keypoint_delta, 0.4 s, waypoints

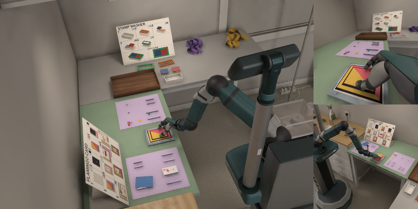R -93 1327 1243, -70 71 -11, -16 0 99, 28, tips 15 17 125, 15 76 126, 6 43 74. Base. Camera 1360, -6 67 74, 100 9 0

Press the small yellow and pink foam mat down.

R500502500498500508501500492t500506499i500491499m500500500 B500500500
